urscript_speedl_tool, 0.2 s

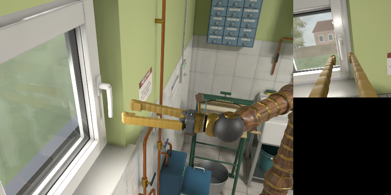R -51 488 750, -96 0 29, 29 0 96, 60. Camera 2200, 0 50 87, 100 0 0

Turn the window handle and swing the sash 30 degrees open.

speedl(in_tool([0.003, -0.001, 0.036, 0.00, 0.00, 0.00]), a=5)
rq_move(145)
